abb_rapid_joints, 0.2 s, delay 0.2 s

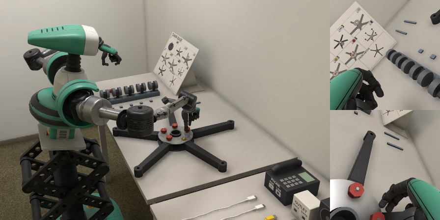R joints 113 62 -107 103 108 -47 -25, 547 -182 73, 0 0 -100, 53 85 0, 35, tips 15 22 124, 24 71 125, 7 72 125, -10 40 66, -22 39 60. L joints 111 123 -80 124 104 -69 -14, 356 462 183, 1 1 -100, -97 26 -1, 21, tips 17 -22 107, 17 -72 108, 7 -44 75, -9 -40 66, -22 -39 60. Torso joints 166. Base. Camera -85 -1573 954, 31 83 -46, 93 -37 -3
T_ROB_R: MoveAbsJ [113.1,61.8,-106.6,102.7,107.9,-46.7,-24.7], vmax, fine, tool0;
T_ROB_R: g_MoveTo 34.8;
T_ROB_R: Set_thumb [15.5,21.8,124.1];
T_ROB_R: Set_index [23.6,71.3,124.8];
T_ROB_R: Set_middle [6.6,71.9,124.9];
T_ROB_R: Set_ring [-10.3,40.3,65.6];
T_ROB_R: Set_little [-21.7,38.8,59.8];
T_ROB_L: MoveAbsJ [110.5,122.9,-79.6,124.2,104.0,-69.1,-13.7], vmax, fine, tool0;
T_ROB_L: g_MoveTo 21.0;
T_ROB_L: Set_thumb [17.0,-21.8,106.8];
T_ROB_L: Set_index [16.9,-71.6,107.9];
T_ROB_L: Set_middle [6.6,-44.0,74.8];
T_ROB_L: Set_ring [-9.5,-40.3,65.7];
T_ROB_L: Set_little [-21.6,-39.1,59.8];
Set_torso [165.9];
Set_base [0.0,0.0,0.0];

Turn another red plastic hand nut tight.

T_ROB_R: MoveAbsJ [103.1,55.9,-95.2,89.9,121.3,-62.9,-59.0], vmax, fine, tool0;
T_ROB_R: g_MoveTo 35.2;
T_ROB_R: Set_thumb [15.6,21.0,124.1];
T_ROB_R: Set_index [23.6,71.2,124.8];
T_ROB_R: Set_middle [6.5,72.0,124.9];
T_ROB_R: Set_little [-21.6,39.5,59.4];
T_ROB_L: MoveAbsJ [110.6,123.1,-79.4,124.3,104.1,-69.3,-13.7], vmax, fine, tool0;
T_ROB_L: Set_thumb [16.5,-22.4,107.2];
T_ROB_L: Set_index [16.7,-71.0,107.7];
T_ROB_L: Set_middle [6.0,-43.7,74.5];
T_ROB_L: Set_ring [-9.5,-39.6,65.4];
T_ROB_L: Set_little [-21.3,-39.2,59.2];
Set_torso [165.1];
